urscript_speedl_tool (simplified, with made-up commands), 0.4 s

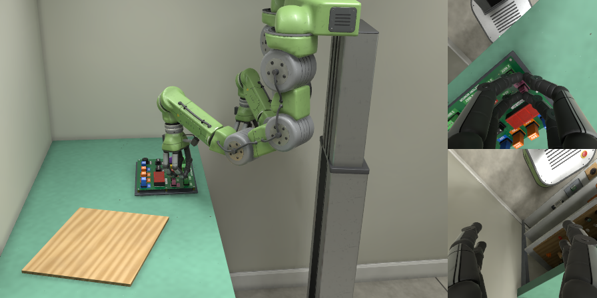R 100 762 2021, 0 100 0, -54 0 -84, 126, tips 18 -74 147, 18 74 147, -18 74 147, -18 -74 147. L -137 739 1637, 9 99 -6, -53 0 -85, 0, tips 18 7 146, 18 -6 146, -18 -6 146, -18 7 145. Base. Camera 805, 1 37 93, 100 -2 0

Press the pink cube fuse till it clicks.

right: speedl(in_tool([0.001, 0.000, 0.000, 0.00, 0.00, 0.00]), a=5)
right: rq_move(0)
right: set_thumb([0.000, 0.000, 0.000])
right: set_index([0.000, 0.000, 0.000])
right: set_middle([0.000, 0.000, 0.000])
right: set_ring([0.000, 0.000, 0.000])
left: speedl(in_tool([-0.004, 0.003, 0.000, 0.00, 0.00, 0.00]), a=5)
left: rq_move(255)
left: set_thumb([0.000, 0.000, 0.000])
left: set_index([0.000, 0.000, 0.000])
left: set_middle([0.000, 0.000, 0.000])
left: set_ring([0.000, 0.000, 0.000])
set_base([0.000, 0.000, 0.000])
